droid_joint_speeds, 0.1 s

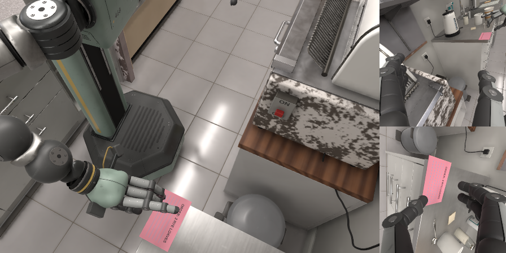R joints 91 123 -78 133 -57 2 90, 399 -512 981, 68 4 -73, 71 22 67, 54, tips 0 -37 144, 23 35 146, 0 35 146, -23 102 129. L joints 44 58 -15 135 -53 3 163, 499 84 1139, 47 -84 -25, -85 -37 -37, 126, tips 0 76 145, 23 -74 147, 0 -74 147, -23 -74 147. Torso joints 638. Camera 533 -627 1628, -15 46 -88, 95 32 1

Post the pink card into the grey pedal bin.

[-0.01, -0.01, -0.08, 0.03, 0.05, -0.09, 0.47, 0.56, 0.000, 0.000, 0.000, 0.000, 0.000, 0.000, 0.000, 0.000, 0.000, 0.000, 0.000, 0.000, 0.00, 0.00, 0.00, 0.00, 0.00, 0.00, 0.00, 0.00, 0.000, 0.000, 0.000, 0.000, 0.000, 0.000, 0.000, 0.000, 0.000, 0.000, 0.000, 0.000, 0.000]
